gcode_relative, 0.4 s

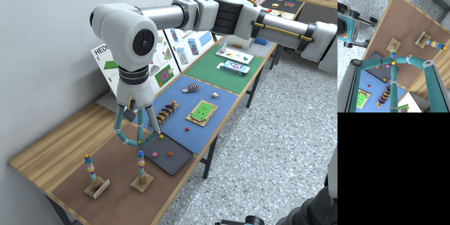R 526 105 199, 0 0 -100, 99 -13 0, 9, tips 0 -11 199, 9 6 199, -9 6 199. Camera 301 448 671, 29 -68 -67, -91 -42 4

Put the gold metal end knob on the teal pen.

G91 G1 X-0.2 Y-0.3 Z-8.5 A0.0 B0.0 C0.0 S0.0
